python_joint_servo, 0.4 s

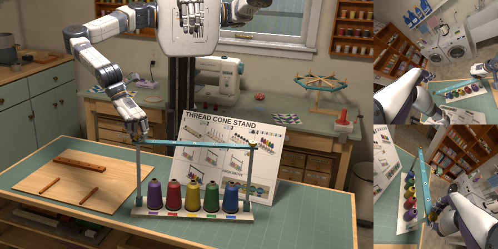R joints 74 50 -86 76 95 -44 -21, 656 -269 291, 0 0 -100, 75 66 0, 21, tips 15 30 125, 24 66 126, 6 66 125, -10 40 66, -21 39 59. L joints 111 2 -77 78 72 -98 73, 558 -96 635, 0 0 -100, -100 0 0, 96, tips 15 12 123, 21 -106 124, 4 -106 125, -13 -107 122, -28 -104 102. Torso joints 926. Base. Camera 1805 -303 840, -90 16 -40, 17 99 2
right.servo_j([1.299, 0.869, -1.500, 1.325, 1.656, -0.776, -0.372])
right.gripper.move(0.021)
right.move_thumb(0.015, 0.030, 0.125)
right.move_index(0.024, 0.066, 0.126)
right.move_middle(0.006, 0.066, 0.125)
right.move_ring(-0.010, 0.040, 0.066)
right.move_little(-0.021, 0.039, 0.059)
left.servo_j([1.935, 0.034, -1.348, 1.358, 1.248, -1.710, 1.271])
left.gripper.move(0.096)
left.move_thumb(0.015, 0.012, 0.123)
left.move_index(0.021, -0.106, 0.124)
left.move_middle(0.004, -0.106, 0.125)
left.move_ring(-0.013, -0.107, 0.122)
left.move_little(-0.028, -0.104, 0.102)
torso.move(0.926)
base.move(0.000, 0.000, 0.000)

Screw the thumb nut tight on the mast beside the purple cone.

right.servo_j([1.329, 0.892, -1.566, 1.429, 1.386, -0.722, 0.095])
right.gripper.move(0.004)
right.move_thumb(0.016, 0.041, 0.121)
right.move_index(0.023, 0.059, 0.124)
right.move_middle(0.006, 0.061, 0.124)
right.move_ring(-0.010, 0.040, 0.064)
right.move_little(-0.021, 0.039, 0.058)
